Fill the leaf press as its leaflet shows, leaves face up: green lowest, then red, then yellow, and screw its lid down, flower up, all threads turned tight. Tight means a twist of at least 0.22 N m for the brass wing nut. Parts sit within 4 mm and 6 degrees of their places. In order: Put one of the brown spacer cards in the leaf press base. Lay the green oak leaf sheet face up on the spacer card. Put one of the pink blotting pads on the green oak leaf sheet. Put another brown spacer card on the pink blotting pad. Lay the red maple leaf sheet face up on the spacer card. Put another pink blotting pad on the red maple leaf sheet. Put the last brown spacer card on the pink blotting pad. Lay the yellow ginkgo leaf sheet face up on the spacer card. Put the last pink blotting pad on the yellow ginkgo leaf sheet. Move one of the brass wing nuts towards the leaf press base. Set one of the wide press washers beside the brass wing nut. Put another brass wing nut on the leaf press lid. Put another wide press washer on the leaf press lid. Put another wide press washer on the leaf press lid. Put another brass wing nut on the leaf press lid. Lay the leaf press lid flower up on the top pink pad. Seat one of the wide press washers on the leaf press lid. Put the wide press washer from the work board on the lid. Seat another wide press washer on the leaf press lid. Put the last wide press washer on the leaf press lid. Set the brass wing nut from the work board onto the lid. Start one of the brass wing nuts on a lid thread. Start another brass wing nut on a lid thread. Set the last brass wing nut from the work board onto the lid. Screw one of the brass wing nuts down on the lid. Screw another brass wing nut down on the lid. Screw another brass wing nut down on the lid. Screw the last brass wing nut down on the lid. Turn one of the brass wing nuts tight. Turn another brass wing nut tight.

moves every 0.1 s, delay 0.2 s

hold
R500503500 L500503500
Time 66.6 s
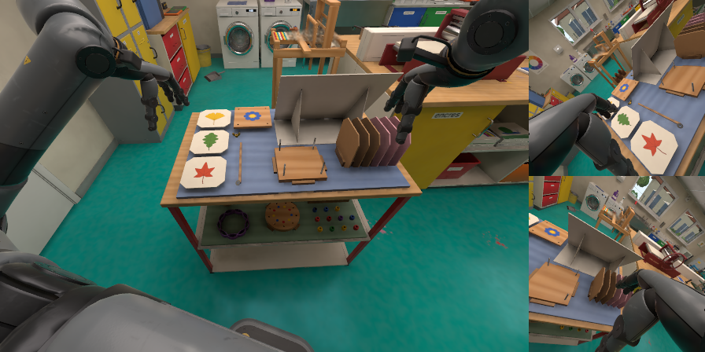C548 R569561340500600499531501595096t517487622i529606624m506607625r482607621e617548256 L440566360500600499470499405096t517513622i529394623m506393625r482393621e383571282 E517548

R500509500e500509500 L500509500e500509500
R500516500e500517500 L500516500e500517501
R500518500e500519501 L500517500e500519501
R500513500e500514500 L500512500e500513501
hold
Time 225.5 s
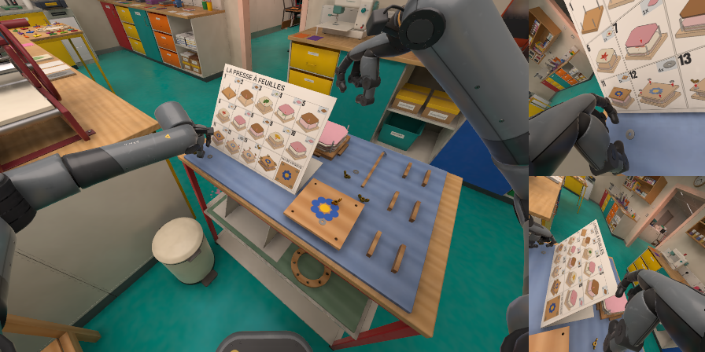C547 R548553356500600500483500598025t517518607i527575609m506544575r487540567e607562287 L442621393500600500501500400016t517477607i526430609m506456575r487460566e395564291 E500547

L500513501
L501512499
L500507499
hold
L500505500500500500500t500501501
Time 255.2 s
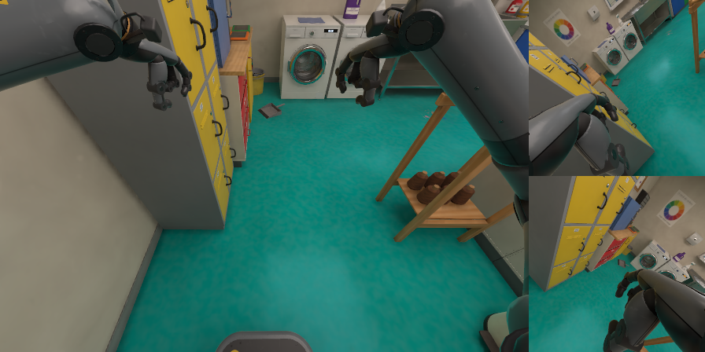C548 R548554356500600499483501598025t517518607i527575609m506544575r487540567e607562287 L448555356500600499483499401024t517482607i527425609m506456575r487460567e381529269 E500547

B455502456
B448503453
L500500499 B442504448
R499498498 B437504444
B435505444
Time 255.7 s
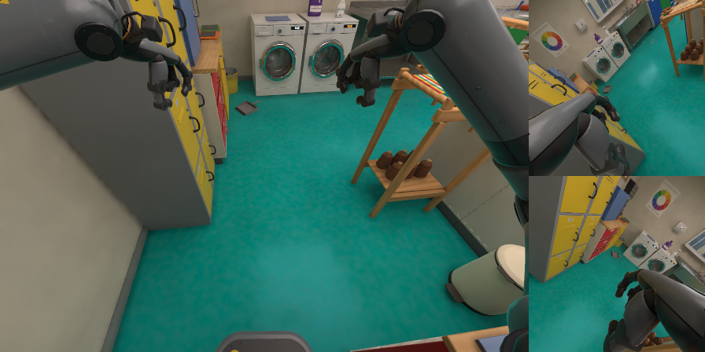C547 R548554356500600499483501598025t517518607i527575609m506544575r487540567e605562291 L448554356500600499483499401024t517482607i527425609m506456575r487460567e380529270 E500547

B431505443
B430505442
B431505445
B432505446
B435504450
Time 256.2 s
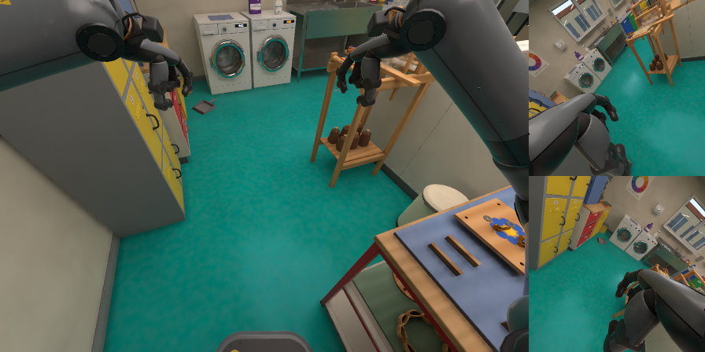C547 R548554356500600500483500598025t517518607i527575609m506544575r487540567e605562292 L448554356500600499483499401024t517482607i527425609m506456575r487460567e380530271 E500547

B440504455
B446503458
B453503463
R499501502 B460502470
L499501502 B467502476
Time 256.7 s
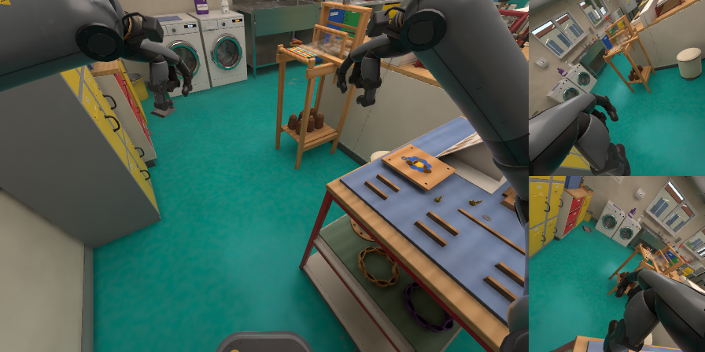C547 R548554356500600500483500598025t517518607i527575609m506544575r487540567e606562291 L448554356500600500483500401024t517482607i527425609m506456575r487460567e381530272 E500547

B476501484
R498501502 L498501501 B486501491
R498501503 B495501497
B502501494
B506501484
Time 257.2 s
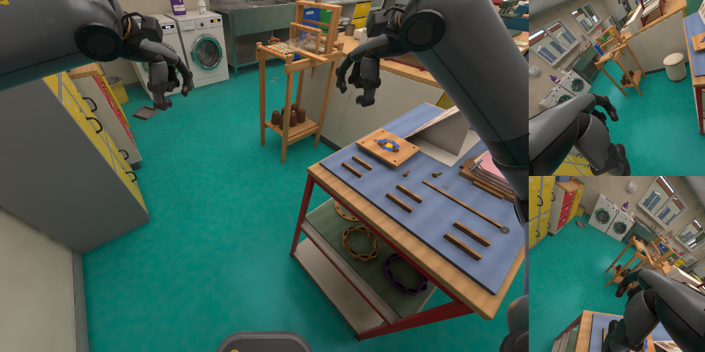C547 R548554356500600500483500598025t517518607i527575609m506544575r487540567e607562288 L448554356500600500483500401024t517482607i527425609m506456575r487460567e381530271 E500547

B509501471
R503500499 B513500460
L503499500 B516500452
B518500445
B521500438
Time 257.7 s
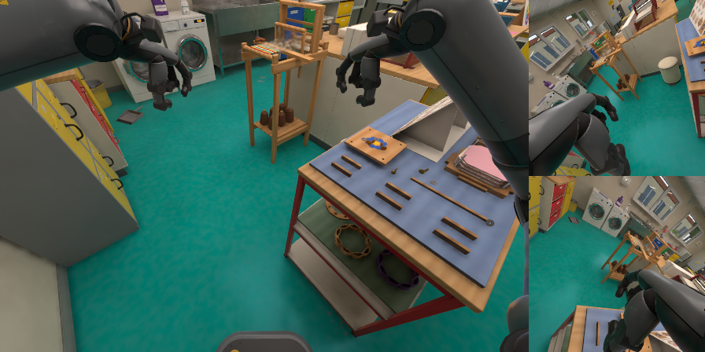C547 R548554356500600500483500599025t517518607i527575609m506544575r487540567e606562288 L448554356500600500483500401024t517482607i527425609m506456575r487460567e381530268 E500547

L500500500 B524499430
R502500500 B526499422
L503500501 B528498416
B529498413
B530497410
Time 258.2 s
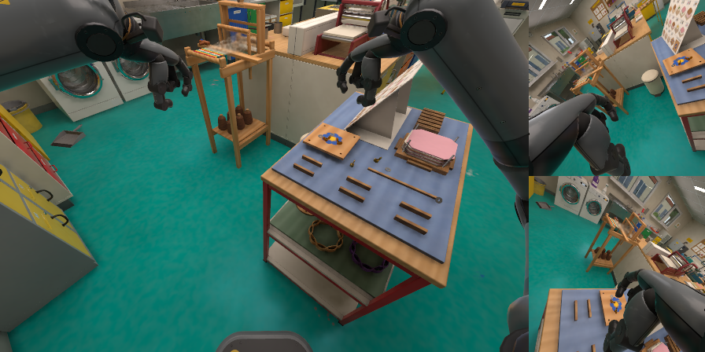C547 R549554356500600500483500598025t517518607i527575609m506544575r487540567e605562288 L448554356500600500483500401024t517482607i527425609m506456575r487460567e380530266 E500547

B531497409
B531497410
L501500500 B530497414
B529497416
B528497420
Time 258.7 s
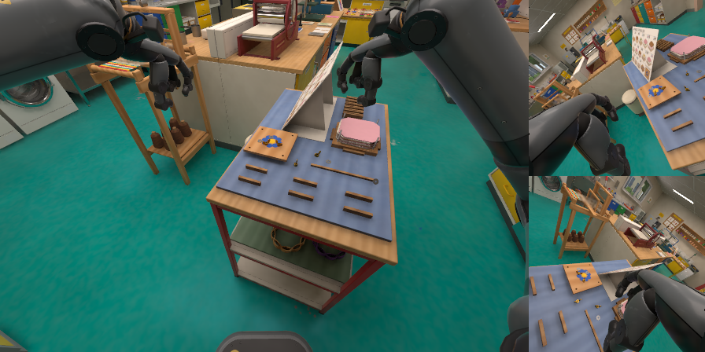C547 R549554356500600500483500598025t517518607i527575609m506544575r487540567e605562288 L449554356500600499483499401024t517482607i527425609m506456575r487460567e380530265 E500547

B527497425
B525497431
R500500500 B522497439
B520498449
R499499498 L499499498 B517498458
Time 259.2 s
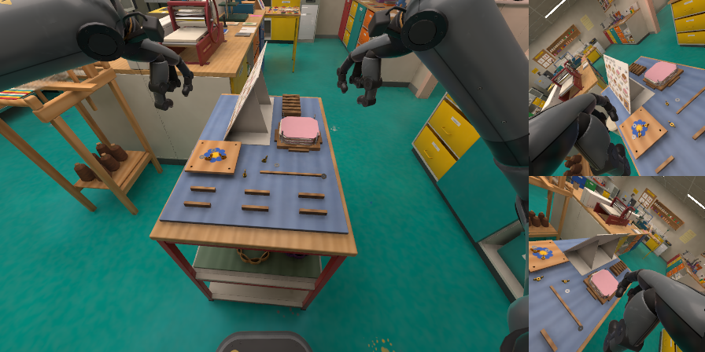C547 R549554356500600500483500598025t517518607i527575609m506544575r487540567e605562287 L449554356500600499483499401024t517482607i527425609m506456575r487460567e380530266 E500547

R498499499 L498499498 B513498467
B509498475
R499499499 L499499498 B506499486
R498499499 L498499498 B503499494
L498500499
